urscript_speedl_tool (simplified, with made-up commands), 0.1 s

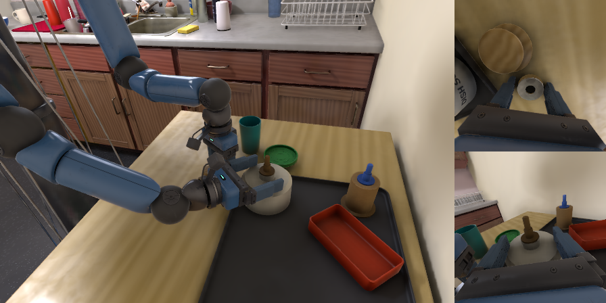R 58 421 475, 88 10 47, 48 0 -88, 90. L -45 500 594, 0 100 0, -61 0 79, 60. Base. Camera 512, -4 60 80, 100 6 0

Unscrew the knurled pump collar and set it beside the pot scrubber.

right: speedl(in_tool([0.000, 0.000, 0.000, 0.00, 0.00, 0.00]), a=5)
right: rq_move(11)
left: speedl(in_tool([0.003, 0.001, -0.058, 0.00, 0.00, 0.00]), a=5)
left: rq_move(92)
set_base([0.000, 0.000, 0.00])
